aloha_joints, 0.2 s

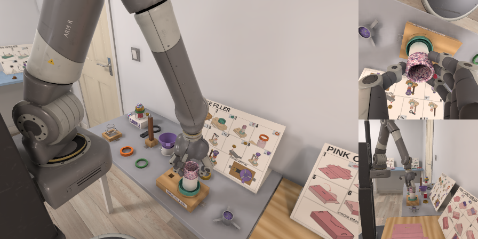R joints 62 21 15 136 11 21 -166, 357 -257 145, 20 5 -98, -13 99 3, 52, tips 0 -36 176, 30 28 177, 0 40 179, -30 28 177. Torso joints 809. Camera -120 -501 654, 73 47 -49, 56 -83 3
[1.082, 0.370, 0.260, 2.381, 0.189, 0.371, -2.902, 0.34, 0.000, -0.036, 0.176, 0.030, 0.028, 0.177, 0.000, 0.040, 0.179, -0.030, 0.028, 0.177, 0.809]

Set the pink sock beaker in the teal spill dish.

[1.087, 0.396, 0.265, 2.383, 0.197, 0.339, -2.899, 0.24, 0.000, -0.023, 0.173, 0.030, 0.027, 0.176, 0.000, 0.022, 0.176, -0.030, 0.027, 0.177, 0.809]
